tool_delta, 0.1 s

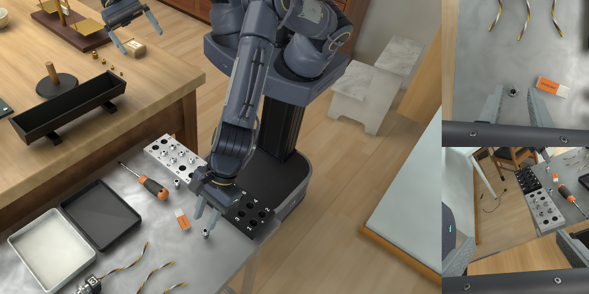R -216 524 915, 59 56 -58, -78 22 -58, 110. L -19 709 434, -25 94 -25, -71 0 70, 32. Camera 787, 2 73 69, 100 -3 0

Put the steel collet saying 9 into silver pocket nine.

R500500500 L499497507501501498500
